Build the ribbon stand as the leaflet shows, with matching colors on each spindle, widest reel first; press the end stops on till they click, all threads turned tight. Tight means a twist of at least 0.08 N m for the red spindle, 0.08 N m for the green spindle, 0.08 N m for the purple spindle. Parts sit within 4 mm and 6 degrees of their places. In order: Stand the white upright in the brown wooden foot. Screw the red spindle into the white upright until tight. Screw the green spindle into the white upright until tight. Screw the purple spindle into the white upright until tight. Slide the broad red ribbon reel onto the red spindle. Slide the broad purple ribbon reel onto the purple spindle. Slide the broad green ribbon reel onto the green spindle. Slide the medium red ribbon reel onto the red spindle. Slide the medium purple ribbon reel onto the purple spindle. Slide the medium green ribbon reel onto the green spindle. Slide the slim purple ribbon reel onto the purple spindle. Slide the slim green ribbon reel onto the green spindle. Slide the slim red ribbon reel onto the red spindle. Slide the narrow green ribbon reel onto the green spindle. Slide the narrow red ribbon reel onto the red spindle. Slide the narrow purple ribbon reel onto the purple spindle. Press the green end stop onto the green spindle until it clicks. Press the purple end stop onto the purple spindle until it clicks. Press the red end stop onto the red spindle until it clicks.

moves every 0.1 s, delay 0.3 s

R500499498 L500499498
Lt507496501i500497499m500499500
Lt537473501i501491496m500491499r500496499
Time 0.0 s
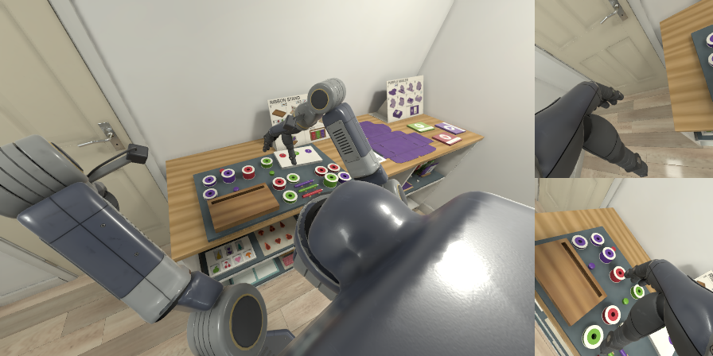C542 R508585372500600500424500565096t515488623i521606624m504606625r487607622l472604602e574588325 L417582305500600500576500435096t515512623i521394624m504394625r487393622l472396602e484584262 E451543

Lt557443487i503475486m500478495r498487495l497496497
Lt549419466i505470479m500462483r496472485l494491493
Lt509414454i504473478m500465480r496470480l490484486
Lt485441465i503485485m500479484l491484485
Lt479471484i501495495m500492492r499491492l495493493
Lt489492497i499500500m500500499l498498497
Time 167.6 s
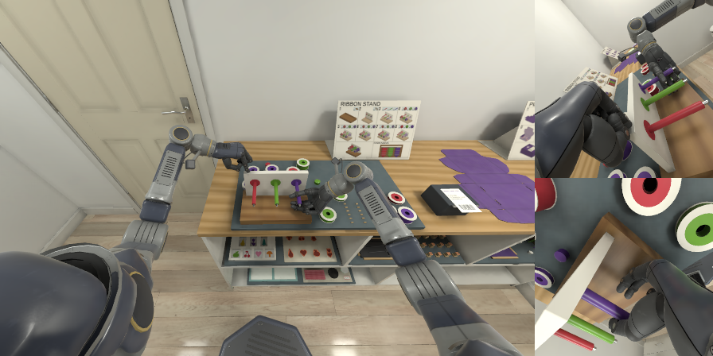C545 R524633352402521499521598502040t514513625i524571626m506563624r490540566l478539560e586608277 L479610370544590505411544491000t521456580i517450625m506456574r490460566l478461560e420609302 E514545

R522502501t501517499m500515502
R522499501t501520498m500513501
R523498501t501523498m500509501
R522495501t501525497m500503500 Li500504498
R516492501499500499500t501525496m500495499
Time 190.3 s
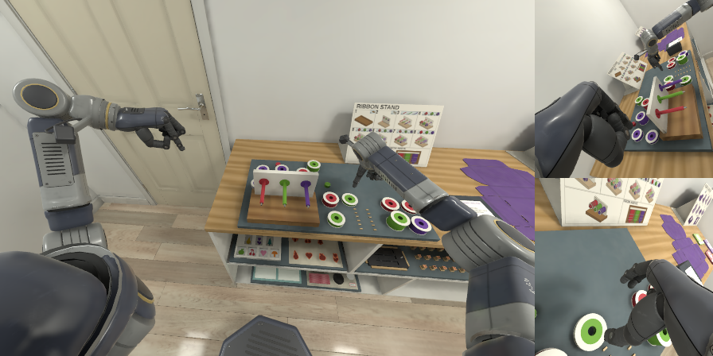C545 R593625373500600500586500552075t515502624i524592626m506592625r490540566l478539560e600579283 L440569348540591515416542467000t521456580i518453624m506456574r490460566l478461560e396594292 E514545

B502479569
B502480565
B501482557
B501485546
B501490533
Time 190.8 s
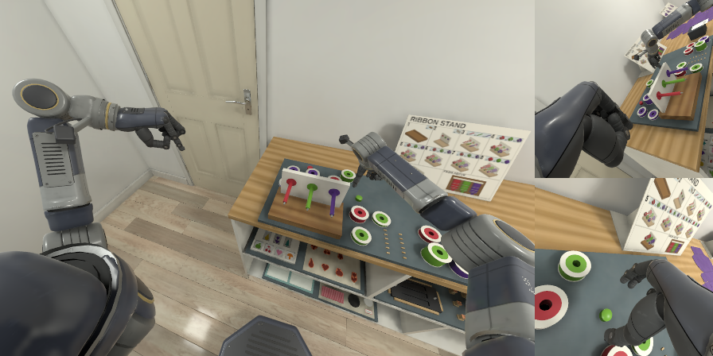C545 R592625373500600500586500552075t515502624i524592626m506592625r490540566l478539560e600579282 L440569348540591515416542467000t521456580i518453624m506456574r490460566l478461560e396594292 E514545

B500495518
hold
hold
hold
hold
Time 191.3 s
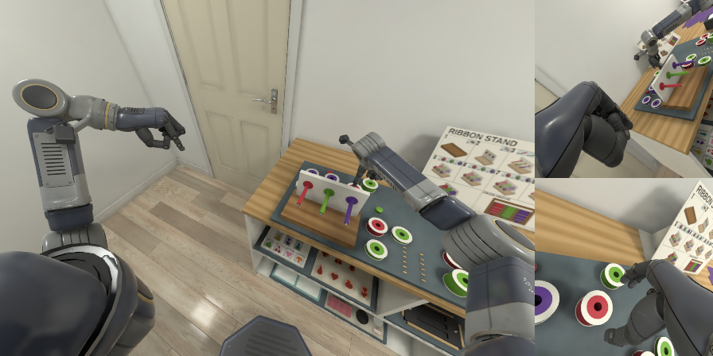C545 R592625373500600500586500552075t515502624i524592626m506592625r490540566l478539560e599579285 L440569348540591515416542467000t521456580i518453624m506456574r490460566l478461560e395594289 E514545

hold
E494500
E472499
E440496
E408494
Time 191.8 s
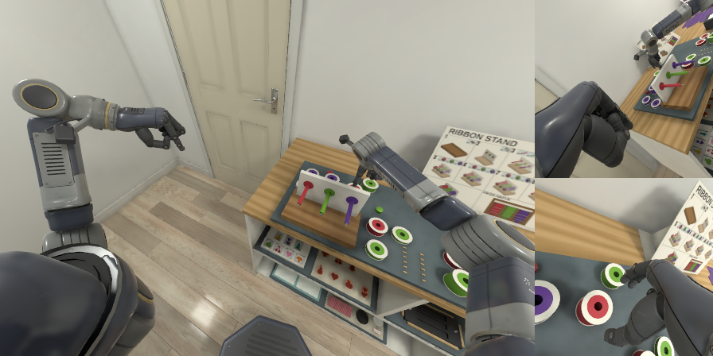C545 R592625373500600500585500552075t515502624i524592626m506592625r490540566l478539560e599579285 L440569348540591515416542467000t521456580i518453624m506456574r490460566l478461560e395594289 E514545

E384493
E376492
E383493
E407494
E442496
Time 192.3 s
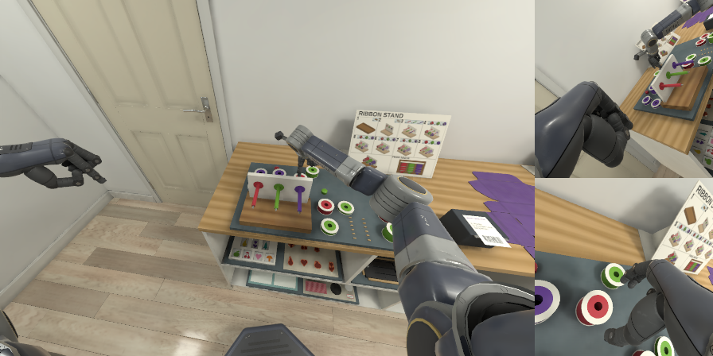C543 R515626399500600500551500586075t515502624i524592626m506592625r490540566l478539560e562579324 L392569306528591532441542431000t521456580i518453624m506456574r490460566l478461560e380595233 E486544

hold
hold
hold
hold
hold
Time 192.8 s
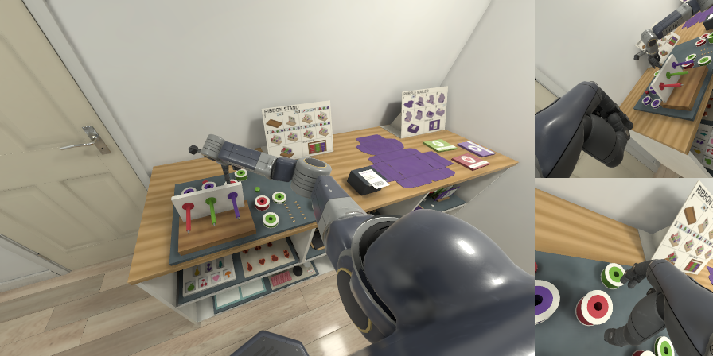C542 R459626395500600500521500598075t515502624i524592626m506592625r490540566l478539560e528580339 L372570267516591539466542416000t521456580i518453624m506456574r490460566l478461560e385595194 E467542

hold
R496503501500499500500
R491509503
R492518502500499500500
R497525500
R501528499
R501526500t500505500i500496500m500496500
